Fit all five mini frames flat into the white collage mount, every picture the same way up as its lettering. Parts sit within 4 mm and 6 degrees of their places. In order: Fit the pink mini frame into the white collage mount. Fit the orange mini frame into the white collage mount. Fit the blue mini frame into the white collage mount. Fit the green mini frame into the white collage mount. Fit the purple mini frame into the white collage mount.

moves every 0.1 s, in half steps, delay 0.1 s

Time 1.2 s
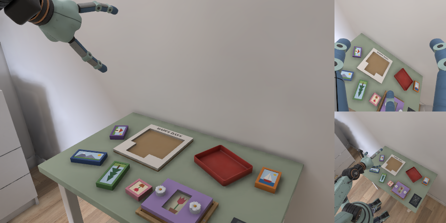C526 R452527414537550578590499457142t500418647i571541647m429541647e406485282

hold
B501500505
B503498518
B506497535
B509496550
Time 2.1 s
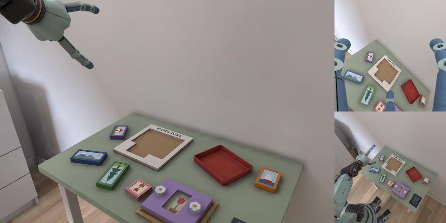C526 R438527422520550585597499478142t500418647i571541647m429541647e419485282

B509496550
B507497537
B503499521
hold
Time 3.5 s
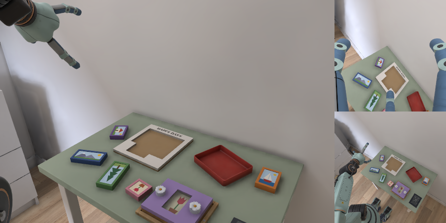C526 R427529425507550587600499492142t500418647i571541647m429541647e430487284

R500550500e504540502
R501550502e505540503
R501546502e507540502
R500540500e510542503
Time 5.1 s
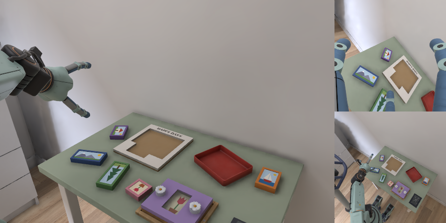C526 R428566425507550587600499492142t500418647i571541647m429541647e444526286

R499512498e518526504
hold
hold
hold
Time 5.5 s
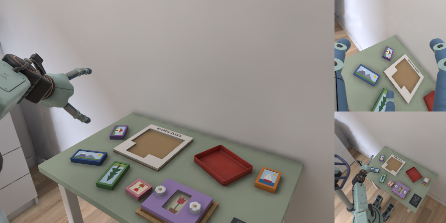C526 R427569425507550587600499492142t500418647i571541647m429541647e448533287

hold
R502502499t500501500i499500500m501500500
R509502493t500512500i490494500m510494500
R519502488500500503500
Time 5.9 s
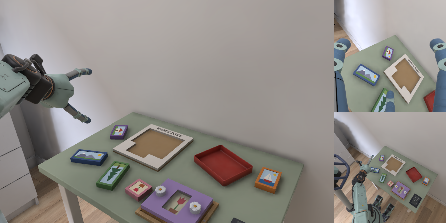C526 R428569424507550586600499492142t500419647i570540647m430540647e448532287

R526502482497500505500t500511499i491495499m509495499
R530502479496498508500t500507499i491495499m509495499
R528502481496498508500t500506500i490495500m510495500
R523500484497500510500t500505500i490494500m510494500
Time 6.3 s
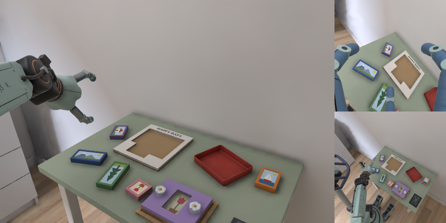C526 R434569421505551586600503492115t500434646i557533646m443533646e437533280

R522502486494500512500t500505500i489494500m511494500
R524502486494498515500t500507500i490494500m510494500
R528502483492498519500t500508500i496497500m504497500
R534502481490498523500t500509500i496497500m504497500
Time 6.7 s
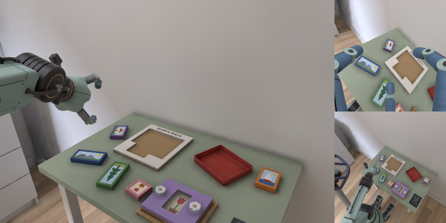C526 R440570417500555583599513492092t500441646i544526647m456526647e418531280

R544504478488498527500t500509500
R551508475486498531500t500498500i497498500m503498500
R561516470480500533500t500501500i499500500m501500500
R574536465471502541500t500503500i496498500m504498500
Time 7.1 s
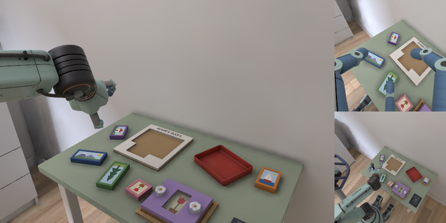C526 R449571411487562578594532490083t500447647i542524647m458524647e393528301

R583556460462506545500t500512499i489494498m511494498
R580574465457508542500t500504500i500501500m500501500
R569592471453510537500i503502500m497502500
R554604481452514530500
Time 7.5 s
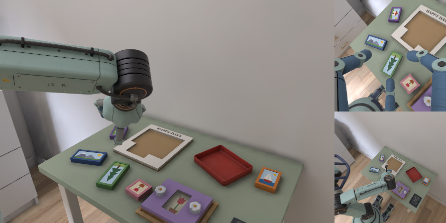C526 R465584403469574560580554474071t500454646i537522646m463522646e404522327

R538610490453516521500
R525612496457514513500
R517602499465512507500
R507572499480508503500
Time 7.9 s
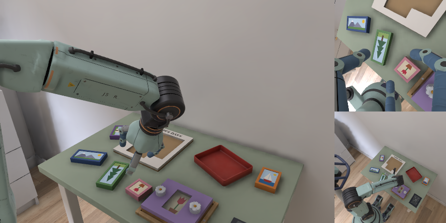C526 R472606401462584539568554451078t500453647i541524646m459524646e425522337

R502544499493504501500
R500522500
R500508500
R500502500
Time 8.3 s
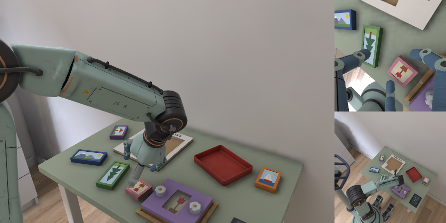C526 R473617401462586533565551444079t500453647i541524646m459524646e431523340

hold
hold
R495500497
R488502494
R481510489499502498500
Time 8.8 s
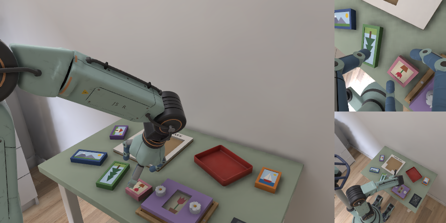C526 R473618400462586533565550444079t500453647i541524646m459524646e430523340

R477518487
R484528490
R495536497
R500530500
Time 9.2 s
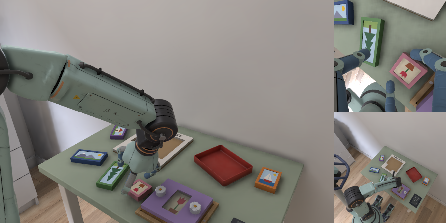C526 R469622398463587533565550443079t500452647i541524646m459524646e428522339

R500518500500502500500
R500506500
R500502500
hold
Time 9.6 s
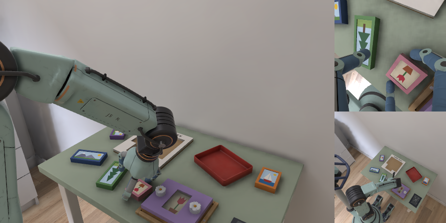C526 R469626398463587533565550442079t500452647i541524646m459524646e430523340

hold
Ri493496500m507496500
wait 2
Ri494496500m506496500
Ri494496500m506496500
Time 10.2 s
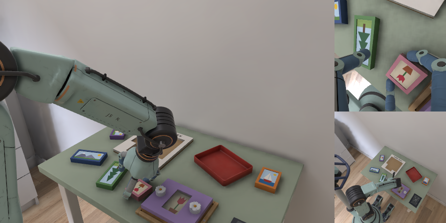C526 R469626398463587533565550442070t500452647i535521646m465521646e430523340

hold
Ri494498500m506498500
Ri492499500m508499500
Ri491500499m509500499
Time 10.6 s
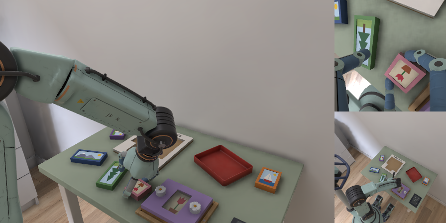C526 R469626398463587533565550442066t500452647i534518647m466518647e430523340

Ri489500498m511500498
Ri487500498m513500498
hold
R500498500
R500482500500498500500
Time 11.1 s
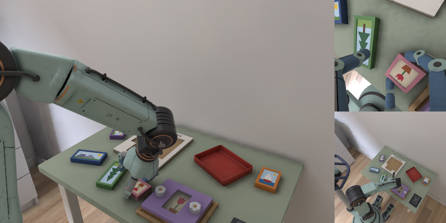C526 R469626398463587533565550442066t500452647i533519648m467519648e430523340

R501466504500492500500
R502458519500470500500
R505462532500446500500
R507472538500430500500
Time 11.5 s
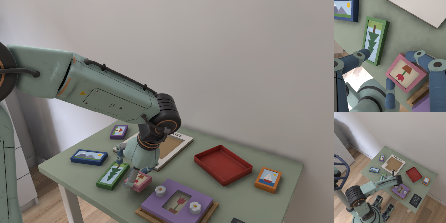C526 R469619400459587527573549453067t500452647i533520648m467519648e430523340

R507482538500422500500
R507490535498422501500
R509494534498424501500
R510496535500424500500
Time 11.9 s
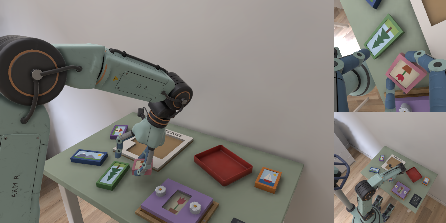C526 R470615408451587499587549501067t500452647i533520648m467519648e442527350

R508496537501424502500
R508498537498424501500
R511500537498422501500
R512500539500422500500
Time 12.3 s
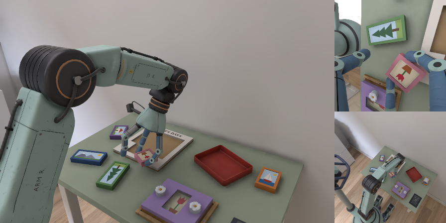C526 R473614415459587472572550548067t500452647i533520648m467519648e449534362

R512500539500422500500
R511500537500424500500
R512500539500424500500
R512500539500424500500
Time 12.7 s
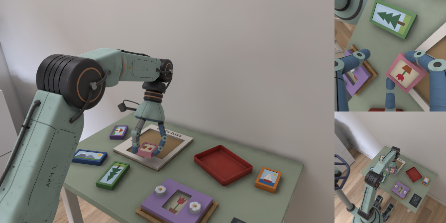C526 R476614422481587454533550580067t500452647i533520648m467519648e450541374

R514500540500422500500
R514500540500422500500
R513500543500422497500
R513500543502424499500
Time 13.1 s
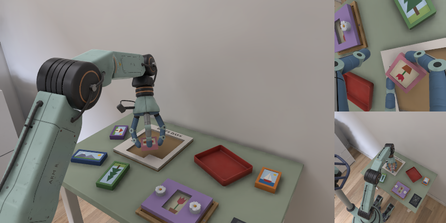C526 R480614431510587451483550585067t500452647i533520648m467519648e447544380

R513500543500424500500
R513502546500426500500
R511504547500432500500
R508508539502454499500
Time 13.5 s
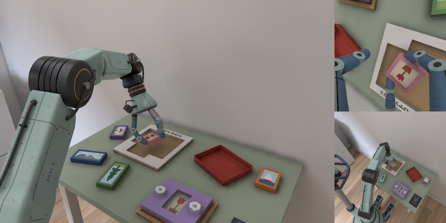C526 R483615442535587464440550562067t500452647i533520648m467519648e442543381

R507512528502476499500
R504512518
R502506509500496500500
hold
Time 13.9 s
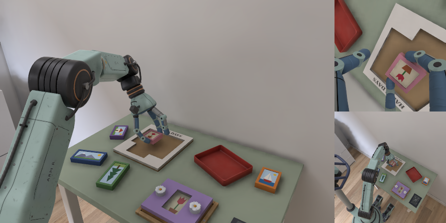C526 R485617447541587471430550551067t500452647i533520648m467519648e441544382

hold
hold
R500502500
R500508500
R500512500
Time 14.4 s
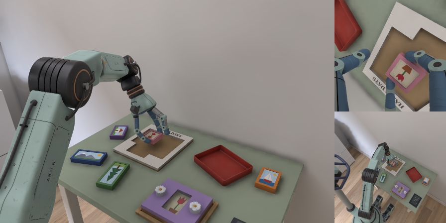C526 R485617447541587471430550551067t500452647i533520648m467519648e441544382

R501512502
R501510502501500502500
R500510500
R500512500498500501500
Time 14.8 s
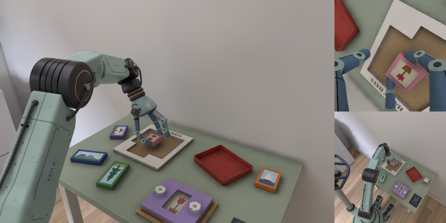C526 R485620448541587472430549551067t500452647i533520648m467519648e442545382

R500512500498500501500
R500512500
R502510499
R500510500
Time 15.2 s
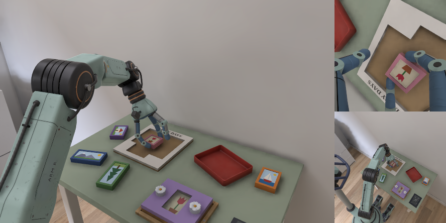C526 R485622448540587471429549551067t500452647i533520648m467519648e442545383

R500510500
R500508500
hold
hold
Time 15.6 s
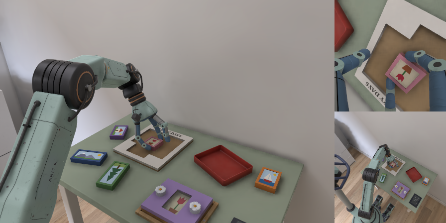C526 R485624448540587471429549551067t500452647i533520648m467519648e442546384

R500500500
hold
Ri498499499m506499499
R500502500i499500500m501500500
Rt500498500i502501500m498501500
Rt500495500i503503500m496502500
R500498500t500489500i513509499m486509499
R500494500t500480500i523514498m477514498
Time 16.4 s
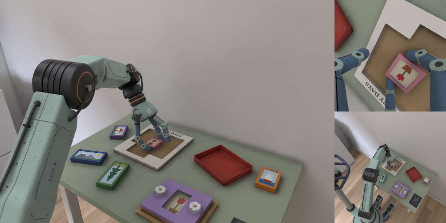C526 R485624448540587471429549551073t500449647i536521648m464521648e442546384

R500484500t500486500i518510499m481511499
R500470500t500495500m489506499
R515456490
R543444477m500500499
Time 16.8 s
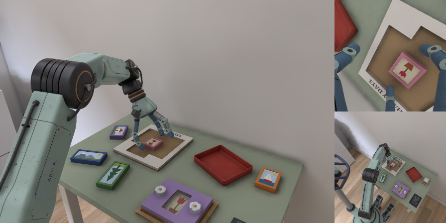C526 R485620448540587471429549551113t500435647i556532647m444532647e442545383

R570448460501500502500
R592468448
R604486441500498500500i500500499
R606496440500498500500
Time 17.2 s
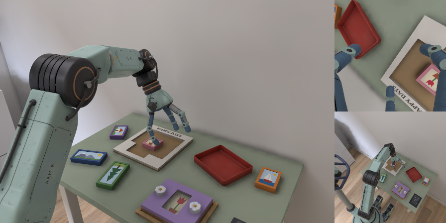C526 R502611438539588472429548551112t500436647i556532647m445532646e445541376

R606500440500498500500
R606500440500498500500
R607500439501498502500
R606500440501496502500
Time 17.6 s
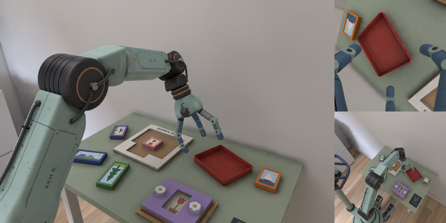C526 R525611425539588473427547550112t500436647i556532646m445532646e452540371

R606500440
R607500442500498500500
R604502441500498500500
R606502440500498500500
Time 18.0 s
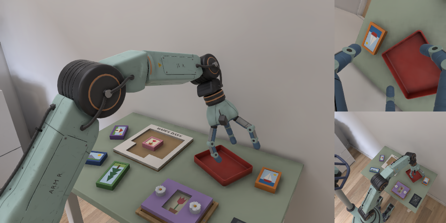C526 R545611414538589474426546549112t500436647i556532646m445532646e461543369

R602508443500498500500
R596522447
R570530460
R537530479502498499500
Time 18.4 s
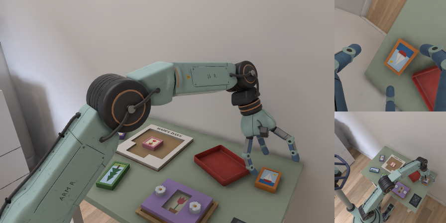C526 R570614400537589475425545549112t500436647i556532646m445532646e473550367

R514522492
R504514499
R501508502
hold
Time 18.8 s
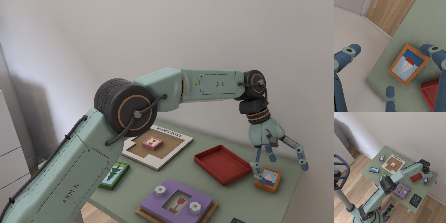C526 R573618399538589476425545548112t500436647i556532646m445532646e476552367

hold
R499504498
R499512496
R499522496
R499530498
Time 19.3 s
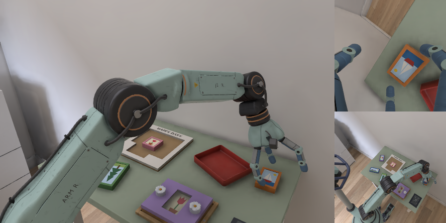C526 R573620398538589476425545548112t500436647i556532646m445532646e476552367

R500528500
R501518502
R500510500
hold
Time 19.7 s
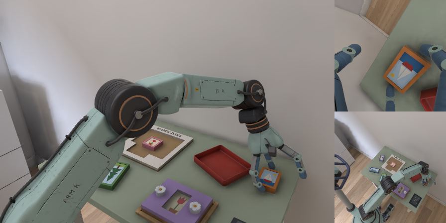C526 R573625398538589476425545548112t500436647i556532646m445532646e477553367

hold
hold
Ri490494501m510494501
hold
Ri490494501m510494501
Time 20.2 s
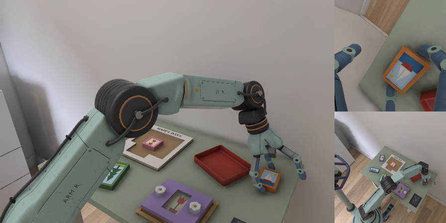C526 R573625398538589476425545548106t500436647i552530647m449530647e477553367

Ri493496500m507496500
Ri490495500m509495500
Ri489496500m511496500
Ri489497500
